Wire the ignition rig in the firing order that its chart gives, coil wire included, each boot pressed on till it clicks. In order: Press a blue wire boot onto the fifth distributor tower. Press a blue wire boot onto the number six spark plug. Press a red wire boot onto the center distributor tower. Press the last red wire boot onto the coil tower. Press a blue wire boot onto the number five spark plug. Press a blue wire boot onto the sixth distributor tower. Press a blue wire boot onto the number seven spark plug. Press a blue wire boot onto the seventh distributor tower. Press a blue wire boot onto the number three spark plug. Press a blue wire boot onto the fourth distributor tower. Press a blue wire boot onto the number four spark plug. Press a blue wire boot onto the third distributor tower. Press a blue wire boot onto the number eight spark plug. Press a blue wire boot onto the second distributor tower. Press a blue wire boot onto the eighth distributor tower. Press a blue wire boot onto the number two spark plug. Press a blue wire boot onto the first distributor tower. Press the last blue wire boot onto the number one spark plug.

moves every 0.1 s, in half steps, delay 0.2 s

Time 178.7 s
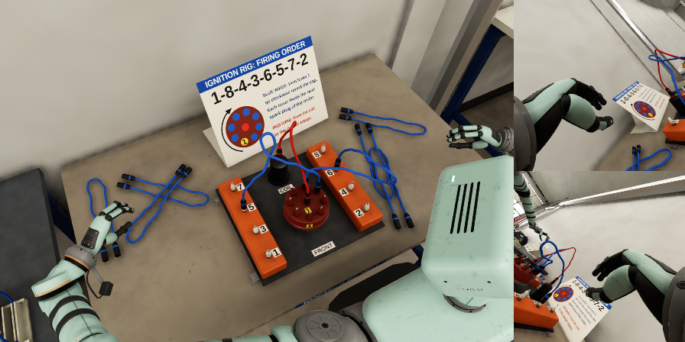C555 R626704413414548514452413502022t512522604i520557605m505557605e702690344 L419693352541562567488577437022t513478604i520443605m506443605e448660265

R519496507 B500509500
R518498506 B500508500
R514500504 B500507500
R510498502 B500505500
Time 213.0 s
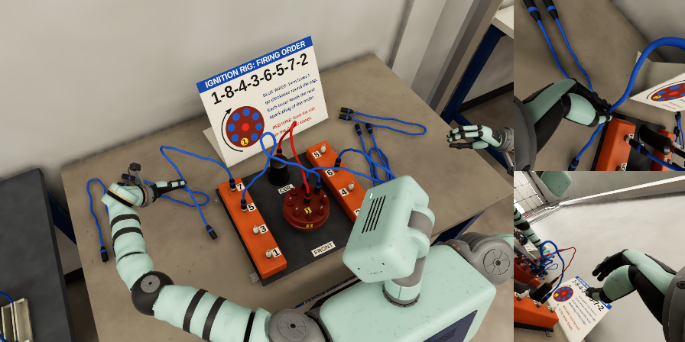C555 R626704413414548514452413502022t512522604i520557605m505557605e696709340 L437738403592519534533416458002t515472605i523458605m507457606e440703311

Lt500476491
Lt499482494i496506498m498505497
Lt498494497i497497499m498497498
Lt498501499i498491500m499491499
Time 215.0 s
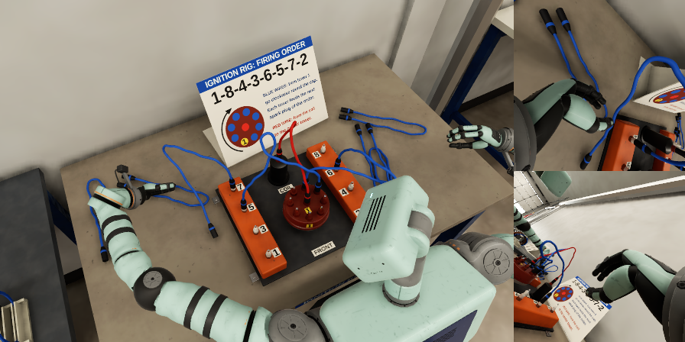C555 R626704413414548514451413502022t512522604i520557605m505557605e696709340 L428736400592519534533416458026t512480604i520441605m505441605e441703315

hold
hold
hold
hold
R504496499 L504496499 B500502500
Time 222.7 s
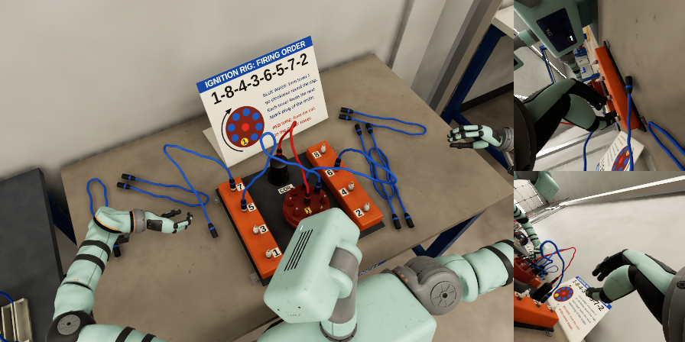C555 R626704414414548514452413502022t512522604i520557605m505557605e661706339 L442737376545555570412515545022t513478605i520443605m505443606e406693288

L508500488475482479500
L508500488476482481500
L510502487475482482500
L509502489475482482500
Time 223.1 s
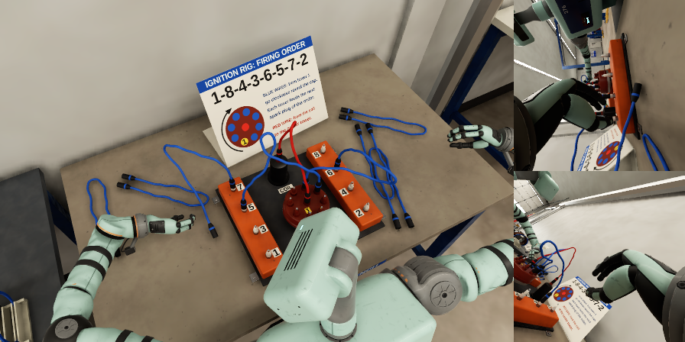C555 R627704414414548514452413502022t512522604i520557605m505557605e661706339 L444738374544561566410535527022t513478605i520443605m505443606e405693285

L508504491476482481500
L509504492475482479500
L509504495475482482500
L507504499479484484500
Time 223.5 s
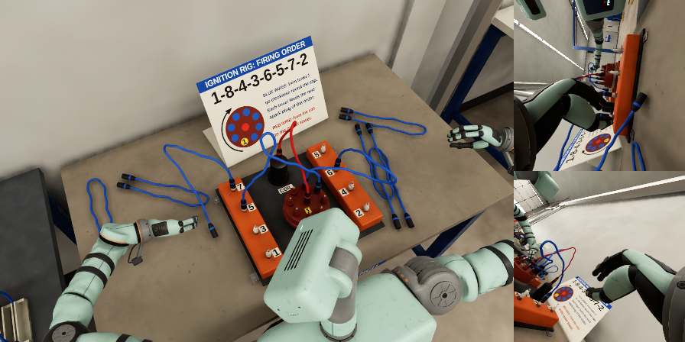C555 R627704414414548514452413502022t512522604i520557605m505557605e661706340 L446739372545567559414551506022t513478605i520443605m505443606e405693282

L507506502483486486500
L506504500489492493500
hold
hold
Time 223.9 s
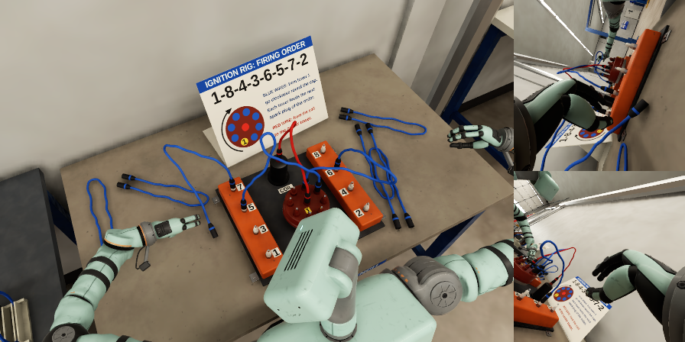C555 R627704414414548514452413502022t512522604i520557605m505557605e661706340 L448741372545571554420559490022t513478605i520443605m505443606e405694282

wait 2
L506510508
L517526520
L522534526502502499500
L526536528
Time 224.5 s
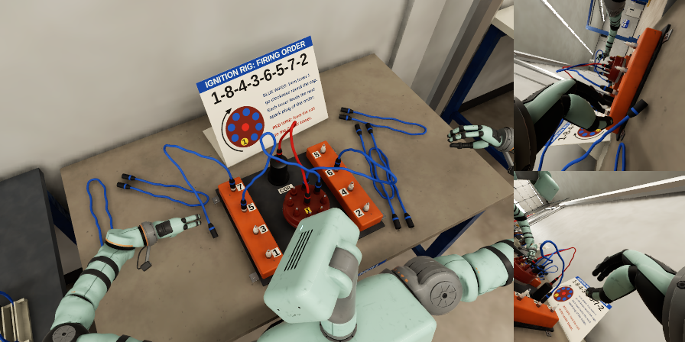C555 R627704413414548514452413502022t512522604i520557605m505557605e661706339 L449743374545571554419558491022t513478605i520443605m505443606e405696285

L523534525
L520528520
L516520516e509512529
L512514511
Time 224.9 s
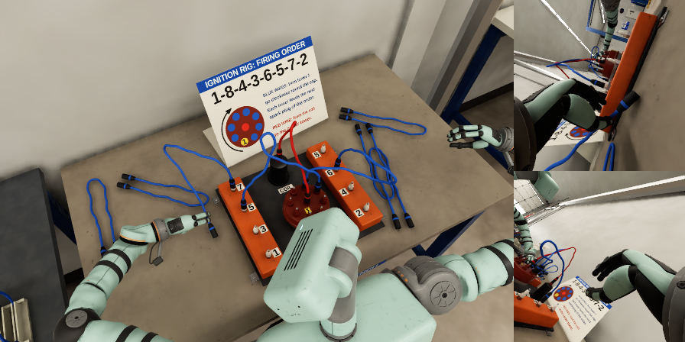C555 R627704414414548514451413502022t512522604i520557605m505557605e661706339 L454751380546570554420559492022t513478605i520443605m505443606e406702293

L505506503
L502502499
hold
Lt500498499i500499500m500501499
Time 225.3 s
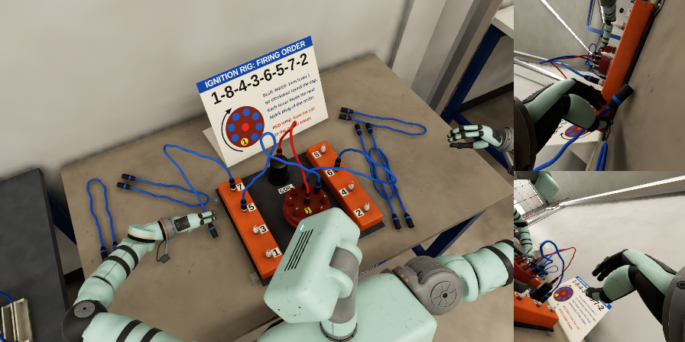C555 R627704414413548514452413502022t512522604i520557605m505557605e661706339 L456754382546570554420559492022t513478605i520443605m505443606e407703295

Lt501494499i500501500m500503499
Lt500497500m500503500
Lt500497500i500504500m500504500
Lt500497500m500504500
Li500504500m500505500
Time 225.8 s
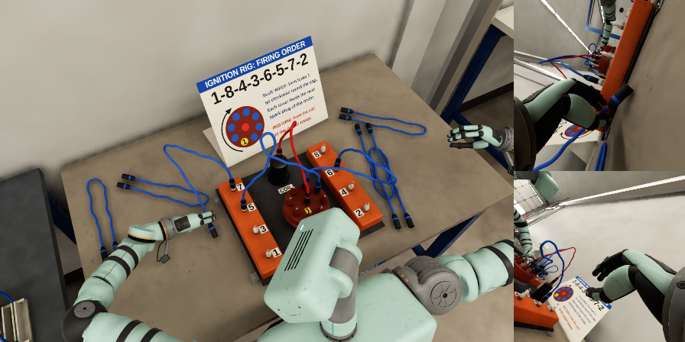C555 R627704414414548514452413502022t512522604i520557605m505557605e661706339 L456754382546570554420559492016t513474604i520445605m505446605e407703295

Lt500497500i500504500m500505500
Lt500497500i500504500m500505500
Lt500497500i500504500m500505500
Lt500497500i500504500m500505500
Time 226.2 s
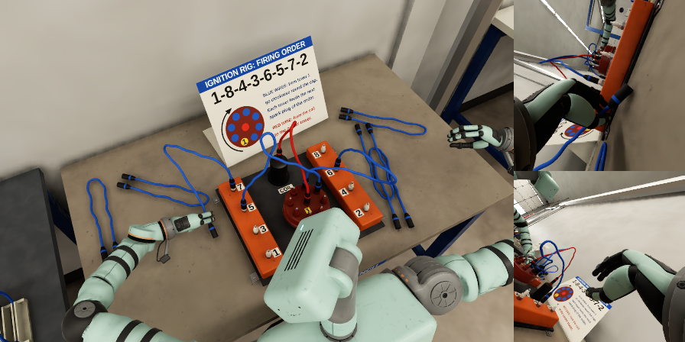C555 R627704414414548514452413502022t512522604i520557605m505557605e661706339 L456754382546570554420559491007t513471604i520449605m505452605e407703295

Lt499496500i500504500m500505500
Li500504500m500506500
Lt500494500i500505500m500506499
Lt500498500i500506500m500507499
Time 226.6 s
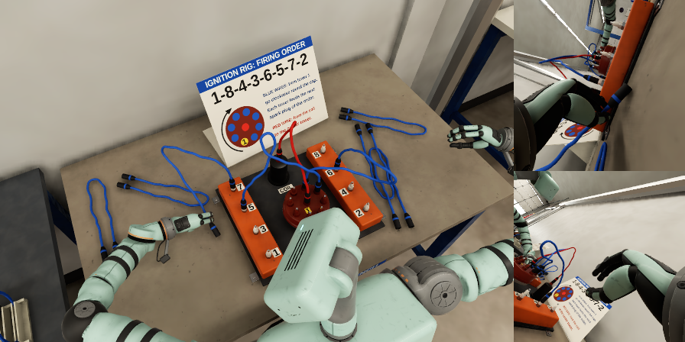C555 R627704414414548514452413502022t512522604i520557605m505557605e661706339 L456754382546570554420559492004t513471605i520453606m505456607e407703295

Lt500498499i500507499m500503498
Li499508498
Lt500489497i499504498m499505497
Lt500484496i498505498m499507497
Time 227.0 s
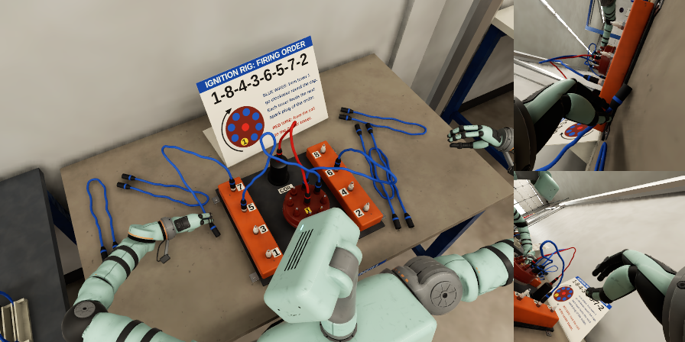C555 R627704414414548514452413502022t512522604i520557605m505557605e661706339 L456754382546570554420559491004t513474606i521457606m506458606e407703295

Lt500485497i498503499
Lt501487497i499502499m499505498
hold
Li499504498m499506497
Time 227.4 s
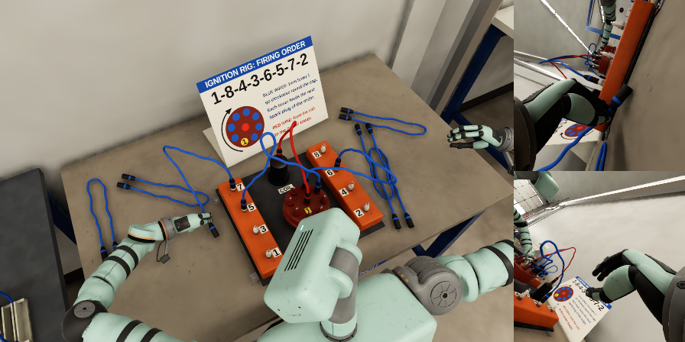C555 R627704414414548514452413502022t512522604i520557605m505557605e661706339 L456754382546570554420559491002t513472606i520457606m506458607e407702295

hold
hold
hold
hold
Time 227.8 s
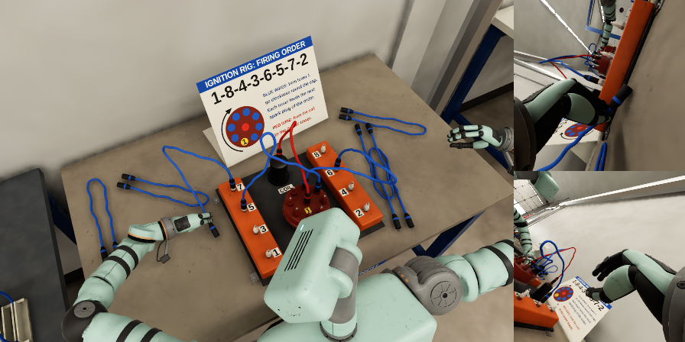C555 R627704414414548514452413502022t512522604i520557605m505557605e661706339 L456754382546570554420559491002t513472606i520458606m506458607e407703295

L497498497
hold
hold
hold
L499496498
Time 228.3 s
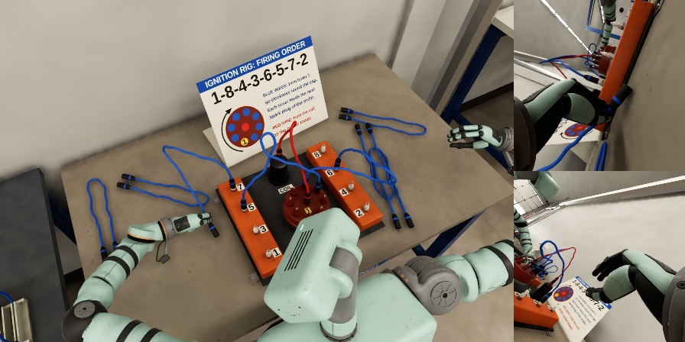C555 R627704414414548514452413502022t512522604i520557605m505557605e661706339 L456754382546570554420559491002t513472606i520458606m506458607e407703295

hold
Lt501486496
L496482493t501484495i498505498m499508496
L493464488t501483495
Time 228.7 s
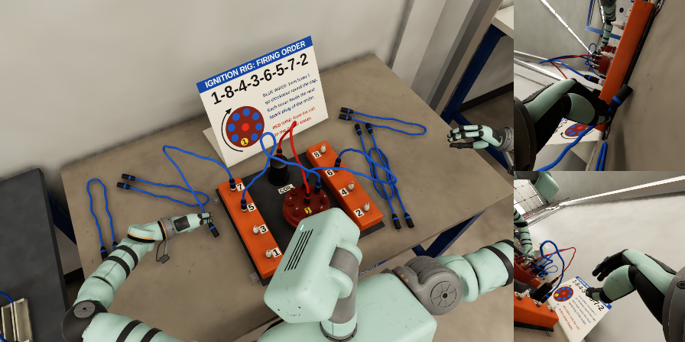C555 R627704414414548514452413502022t512522604i520557605m505557605e661706339 L456754382546570554420559491002t513472606i520457606m506458607e407702295

L504448483505504503500
L521436482512508505500
L542428485518512509500
L558426488520514512500t501482495i499506498
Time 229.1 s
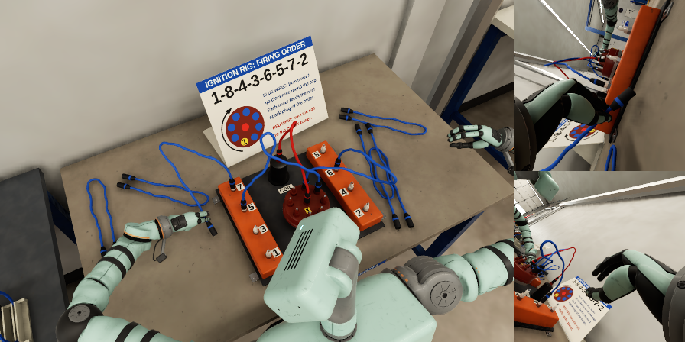C555 R626704414414548514452413502022t512522604i520557605m505557605e661706339 L456746380546570555418558495001t513472606i520457606m506459607e406697291

L568428487523514512500m499508496
L573434488524512513500
L576436488526510515500t501481494i498507497m499509495
L578440490527510514500t501480493i497508497m498510495
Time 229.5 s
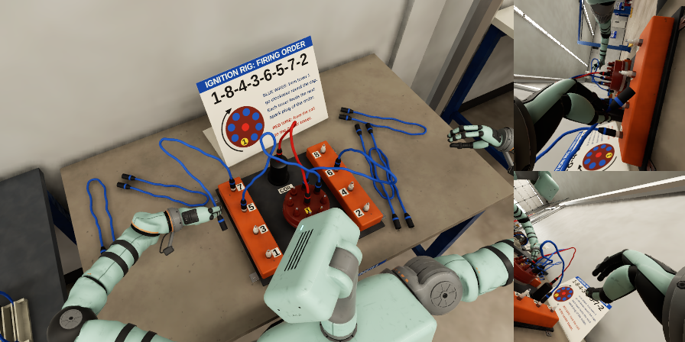C555 R627704414413548514452413502022t512522604i520557605m505557605e661706339 L470731378545564562414550511001t513471606i521457606m506458607e407690290

L579444491527508514500t501482495i497507498m498509496
L580448493528506515500t500483495m498508496
L580450496530504514500t501482494m499509495
L582454499529504512500t501480494i498509497m497509495
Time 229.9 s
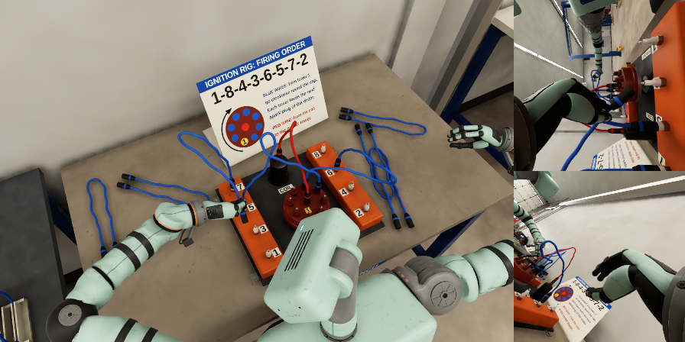C555 R627704414414548514452413502022t512522604i520557605m505557605e661706339 L487718377542556571410535525001t513471606i521457606m506458607e409684294

L584458500530502511500t501479492i497510496m497510494
L583462503532500510500t501477492i497511496m498511494
L586466506532498510500t502475491m501513493
L589470509532498510500t502473489i496511495m501513492
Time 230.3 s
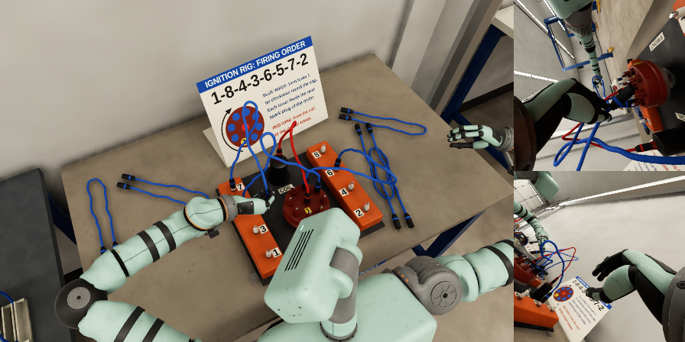C555 R627704414414548514452413502022t512522604i520557605m505557605e661706339 L506709378539543582408519533000t513471606i521457606m503458607e415679304

L587476513532498507500
L585482515532496504500
L578492515531496503500
L570502515528496502500
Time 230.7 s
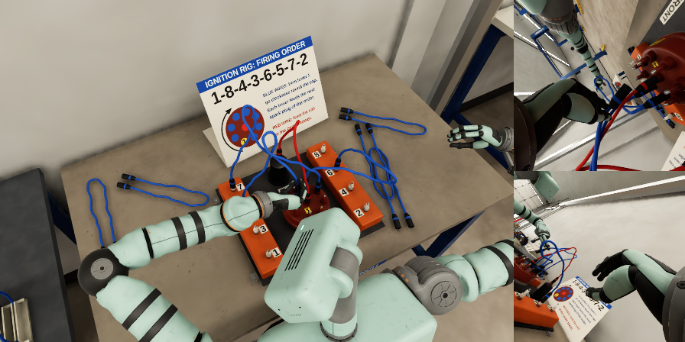C555 R627704414414548514452413502022t512522604i520557605m505557605e661706339 L525703382535524590406505535000t513470606i519456606m506460607e426676319

L553518510525498502500
L536532506523498502500
L518534503514498501500
L504528499i498513495
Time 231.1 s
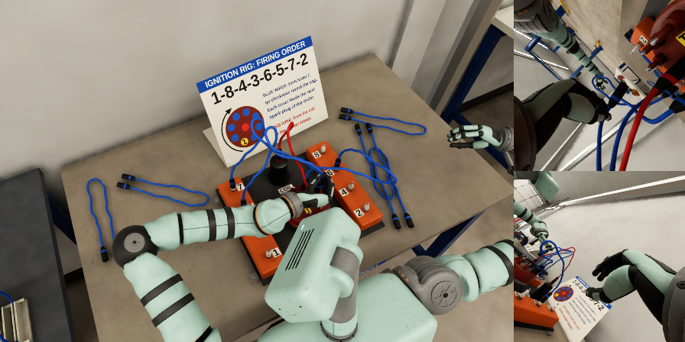C555 R627704414414548514452413502022t512522604i520557605m505557605e661706339 L539704385533506594406496533000t513470606i519455606m506460607e435683330

L500516497503500500500
hold
hold
L499498496
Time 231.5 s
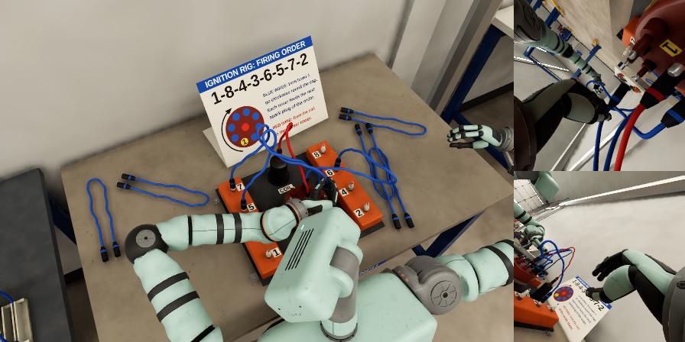C555 R627704414414548514451413502022t512522604i520557605m505557605e661706339 L540710386532502595405495532000t513470606i519456606m506460607e436688332

hold
L502500496502500512500
L503502495502500524500
L503500495502500527500
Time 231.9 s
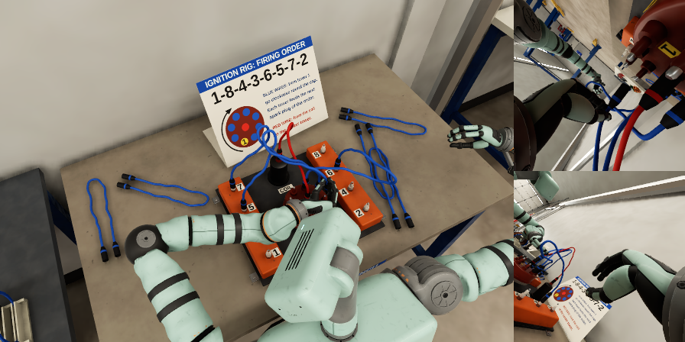C555 R626704414414548514451413502022t512522604i520557605m505557605e661706339 L540710385532502595406491532000t513470606i519456606m506460607e437686332

L502500493502500524500
L500500494501500517500
hold
L499496498
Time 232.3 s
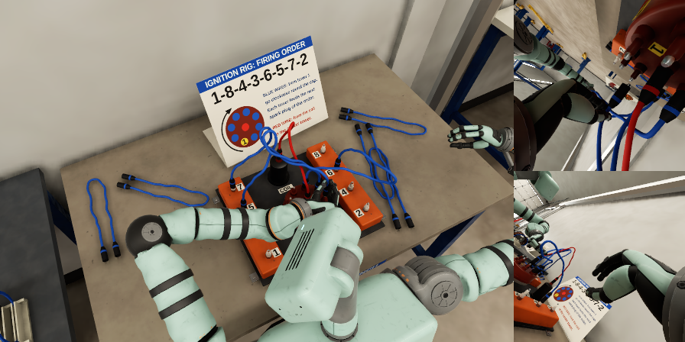C555 R627704414413548514452413502022t512522604i520557605m505557605e661706339 L541711385531506595409475532000t513470606i519456606m506460606e442673330

hold
hold
hold
L499498496t502474490m498511493
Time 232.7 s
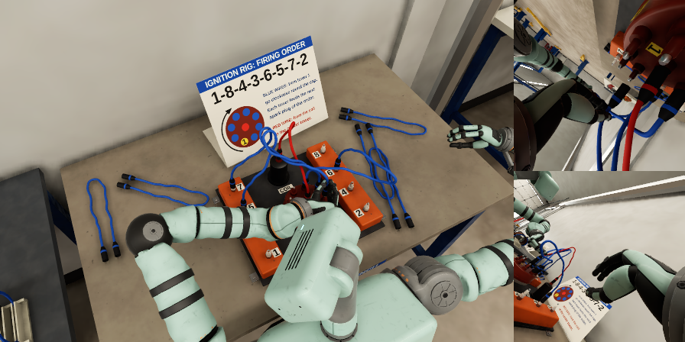C555 R627704414414548514452413502022t512522604i520557605m505557605e661706339 L541711385531507595409474532000t513470606i519456606m506460606e442672330

L499500496t502475490
L499504496
L499506496
L500508497
L500508497
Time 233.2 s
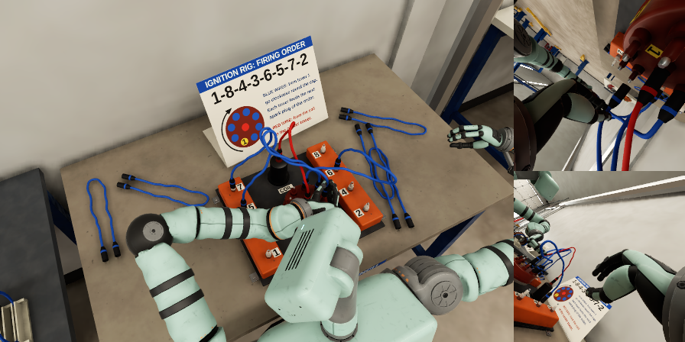C555 R627704414414548514452413502022t512522604i520557605m505557605e661706339 L541712385531507595409474532000t513470606i519456606m505460606e442673331

L497508497
L497508497498500501500
L497508500
L498506501498500504500
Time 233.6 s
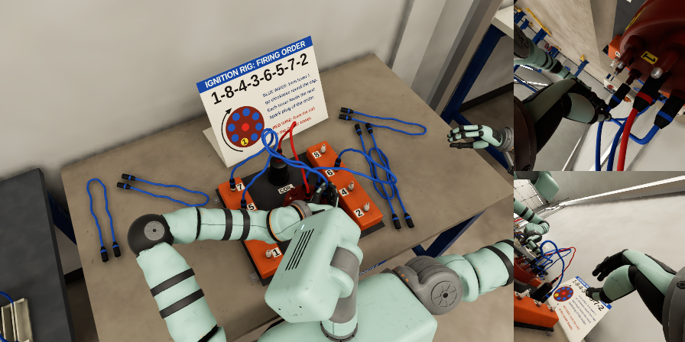C555 R627704414414548514452413502022t512522604i520557605m505557605e661706339 L541715385531507595409474532000t513470606i519456606m505460606e442675331

L498506501
L497508500
L497510497
L499510498
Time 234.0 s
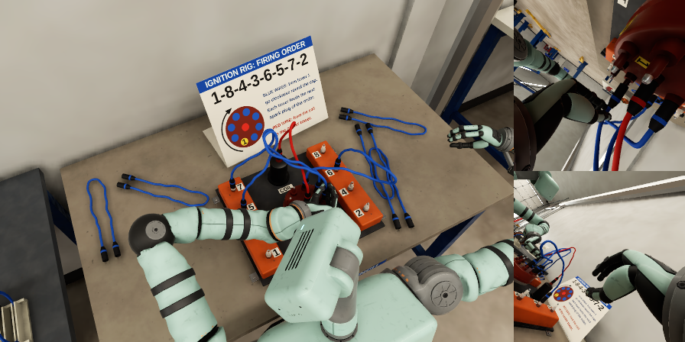C555 R627704414414548514452413502022t512522604i520557605m505557605e661706339 L541717385531509595409473532000t513470606i519456606m505460606e442676332

L499510498
L499512498
L499516498
L497518500
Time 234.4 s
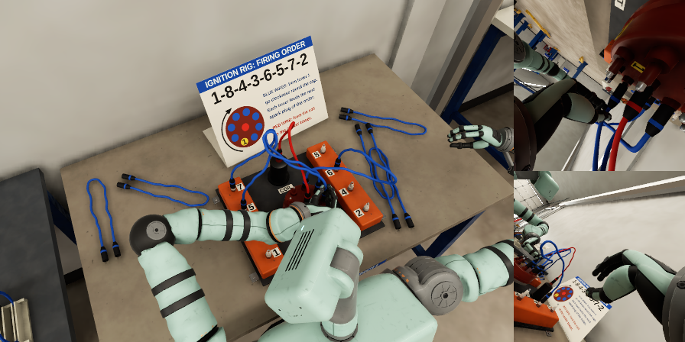C555 R627704413413548514452413502022t512522604i520557605m505557605e661706339 L541719385531508595409473532000t513470606i518456606m505460606e442678332

L497518500
L497518500
L496518498
hold
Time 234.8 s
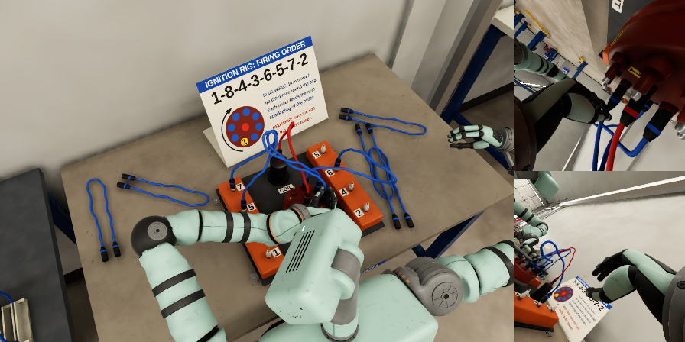C555 R627704413413548514452413502022t512522604i520557605m505557605e661706340 L541720385531507595409473532000t513470606i518456606m504460606e442680333

L496516501m499510494
hold
hold
L496510501t501478492i499510496m498507495
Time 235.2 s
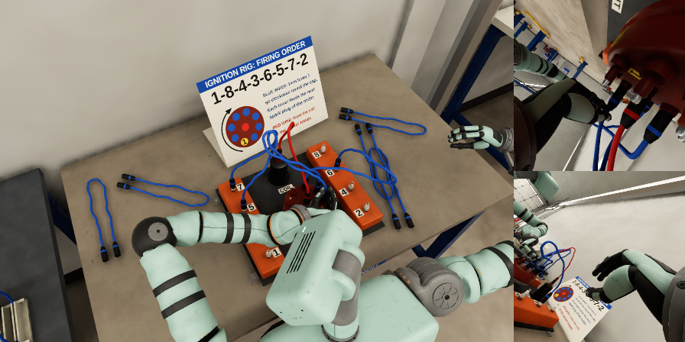C555 R627704413413548514452413502022t512522604i520557605m505557605e660706340 L541720385531507595409473532000t513470606i518456606m506461606e442680333

L497502500t500484495i500506498m499503497
L499500498t500496498i502496500m500493499
Lt500504498i502492499m500486499
Lt499509498i501486499m499482499
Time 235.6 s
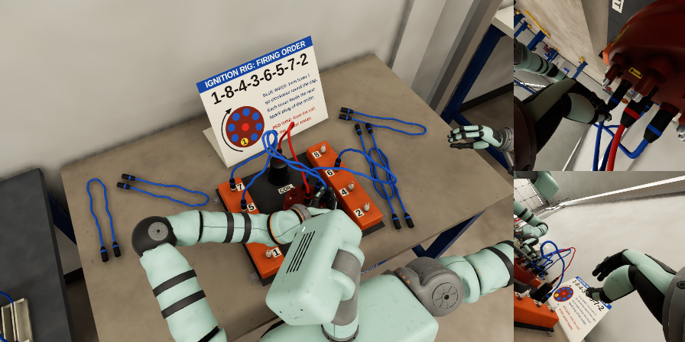C555 R627704414414548514452413502022t512522604i520557605m505557605e660706340 L541720385531508595409473532000t513470606i519455606m506460606e442679333

Lt500508498i501487498m499484499
Lt500506499m500493500
Lt500501500i500499500m500499500
L494494484i500503501m500502501
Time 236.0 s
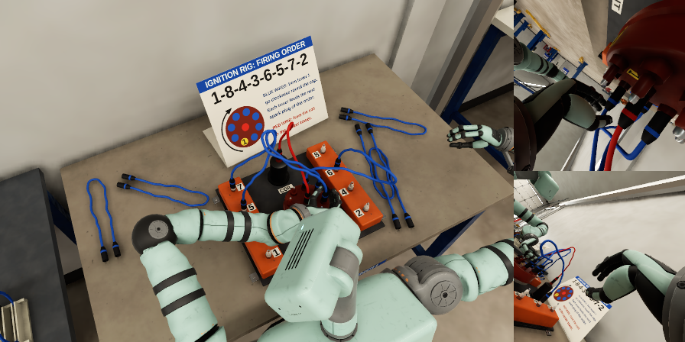C555 R627704414414548514452413502022t512522604i520557605m505557605e661706339 L541721385531509595409473532026t513479604i520440605m505441605e442679333

L487494466
L477494454500506506500
L465494451502514514500
L451494460502520522500
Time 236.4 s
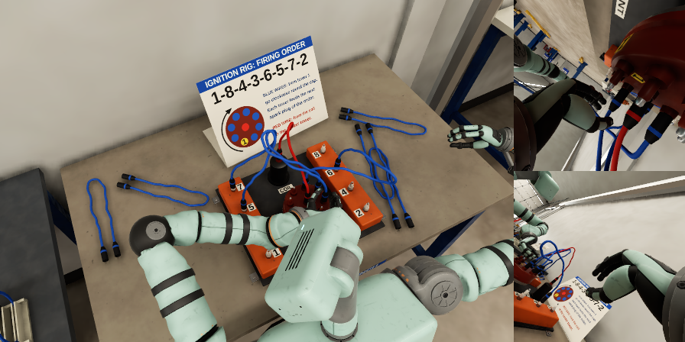C555 R627704414413548514452413502022t512522604i520557605m505557605e661706339 L539720381532509594410472533023t513479604i520443606m505443605e439677330

L442494471502524524500
L432494481501526526500
L427492488500528528500
L424492491500528528500
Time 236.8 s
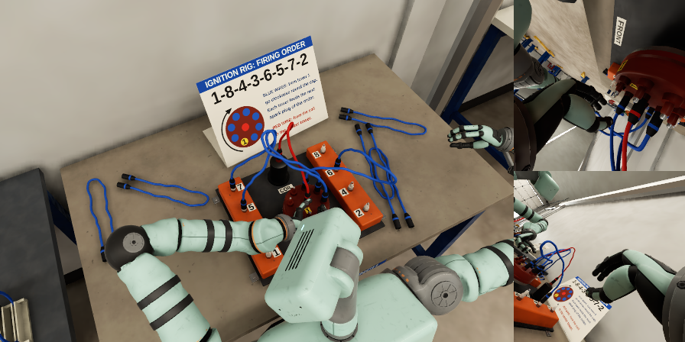C555 R627704414413548514452413502022t512522604i520557605m505557605e661706339 L529720373544513589421458545022t513478604i520443606m505443606e430669318

L421492493501528526500
L418490496501528526500
L418490496499526527500
L417488497499526527500
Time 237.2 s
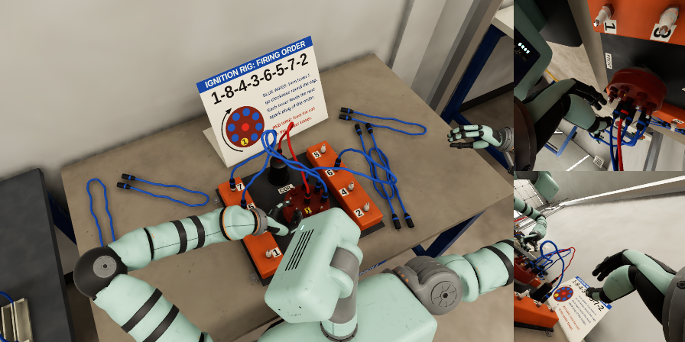C555 R627704414413548514452413502022t512522604i520557605m505557605e661706339 L512719371558523578442444560022t513478604i520443606m505443606e422666305

L415488498499528527500
L415488498496528527500
L413488500496526527500
L413488500498526525500
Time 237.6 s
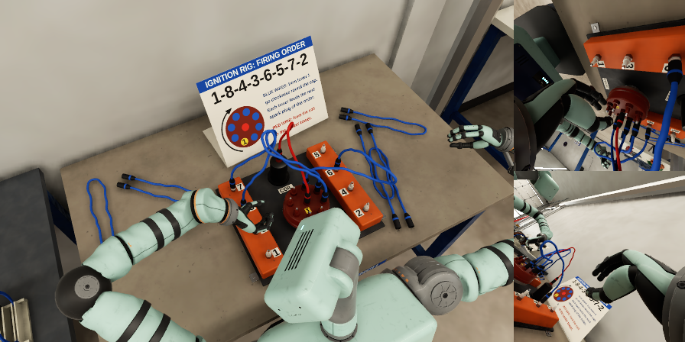C555 R627704414413548514452413502022t512522604i520557605m505557605e661706339 L495717370567536565468435569022t513478604i520443606m505443606e419665299

L413490500496528527500
L412490498496528527500
L412490498498526528500
L412492498498526528500e517482511
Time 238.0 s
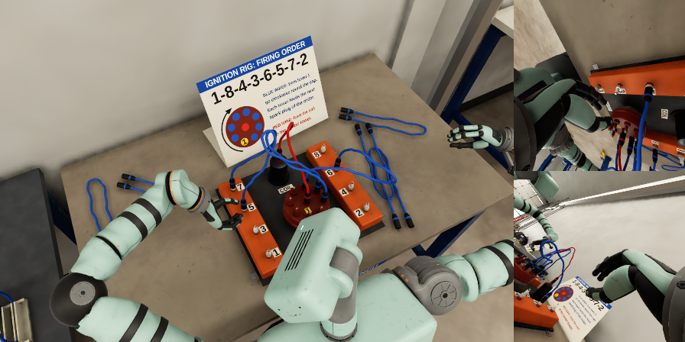C555 R627704414414548514452413502022t512522604i520557605m505557605e661706339 L476716369571550549495433575022t513478604i520443606m505443606e420663297

L411494499495526528500
L411494499495524528500
L411496499495524528500
L411500499496524529500
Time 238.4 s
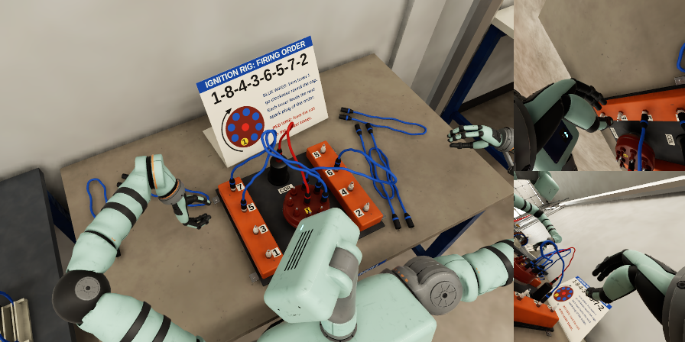C555 R627704414414548514452413502022t512522604i520557605m505557605e661706339 L456715369568565534523437574022t513478604i520443606m505443606e422660299

L411502499496524529500
L409504498496524529500
L409508498496524529500
L411512499494524531500
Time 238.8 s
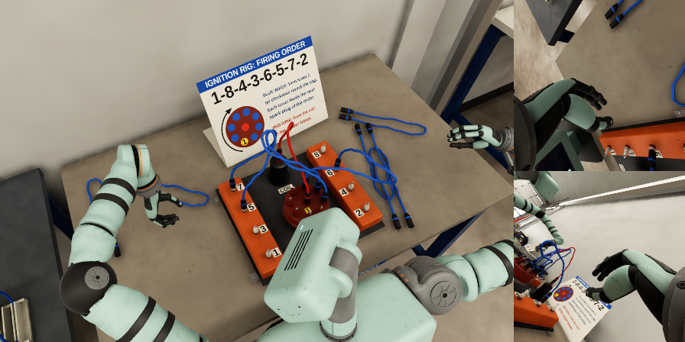C555 R627704414414548514452413502022t512522604i520557605m505557605e661706339 L437716368558579520548447570022t513478604i520443606m505443606e425659302

L411514499496522532500e502514522
L412518501497522531500e492524515
L412524501497522531500e492524515
L415528501497522531500
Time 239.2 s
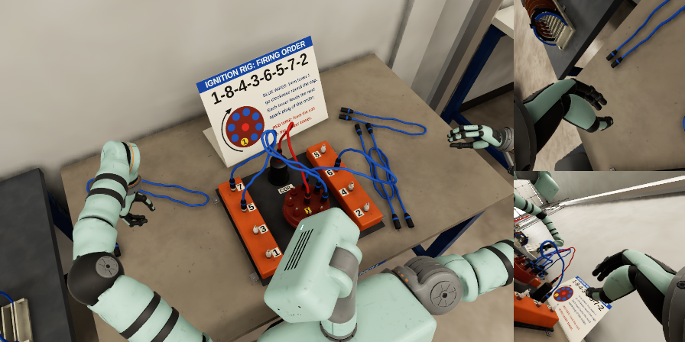C555 R627704414414548514452413502022t512522604i520557605m505557605e661706339 L414721368540591507572464559022t513478604i520443606m505443606e425661306

L418534501500520531500
L424538503500520531500e484534509
L432540503500518528500
L443542501501516526500
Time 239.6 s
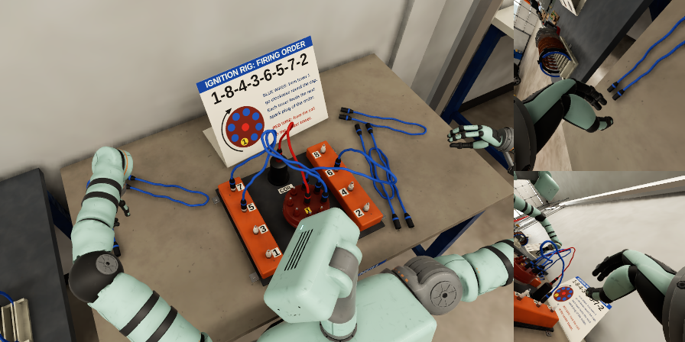C555 R627704414414548514452413502022t512522604i520557605m505557605e661706339 L398727369522597501585480549022t513478604i520443606m505443606e423666307

L457540499502514524500
L473538499501512520500
L486532499502510514500
L493520498502506509500
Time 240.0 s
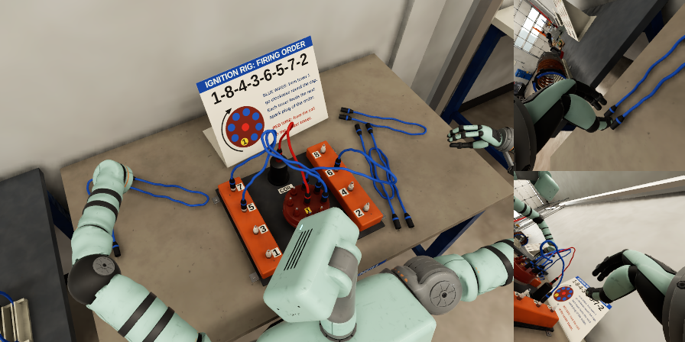C555 R626704414414548514451413502022t512522604i520557605m505557605e661706339 L387737370505600499592496538022t513478604i520443606m505443606e421671308

hold
hold
L499498498
hold
